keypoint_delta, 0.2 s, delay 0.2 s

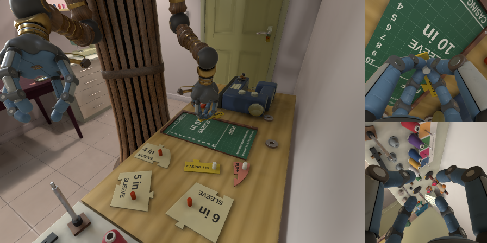R -318 182 349, 24 67 -70, -1 -72 -69, 60, tips 0 -40 179, 39 0 179, 0 39 179, -39 0 179. L 79 457 759, -2 98 17, -80 -12 59, 9, tips 0 14 178, 15 0 178, 0 -15 178, -14 0 178. Base. Camera 557, -3 55 84, 100 5 0

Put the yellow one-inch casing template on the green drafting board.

R500500500500503504500496498t500500500i500500500m500500500r500500500 L432500534494502486484500507t500479485i467500476m500533476r533500476 B500500500
